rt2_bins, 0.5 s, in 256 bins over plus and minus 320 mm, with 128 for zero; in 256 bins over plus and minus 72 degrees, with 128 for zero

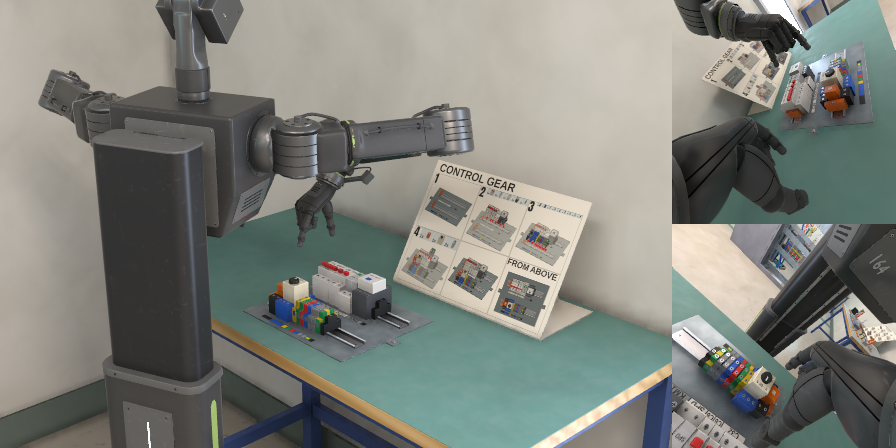R 295 -132 168, 0 0 -100, -92 38 0, 55, tips 13 -7 104, 13 85 105, 6 37 62, -8 34 55, -18 33 49. L 336 111 151, 0 0 -100, -35 94 0, 32, tips 13 -9 104, 13 -69 105, 5 -37 62, -8 -34 56, -18 -33 50. Base. Camera -1542 -1046 973, 85 40 -35, 42 -91 -1

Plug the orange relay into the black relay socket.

0 136 116 128 128 128 128 80 128 128 128 128 128 128 128 128 128 128 128 128 128 128 128 128 128 128 128 128 128 154 128 128 128 128 128 128 128 128 128 128 128 128 128 128 128 128 128 128
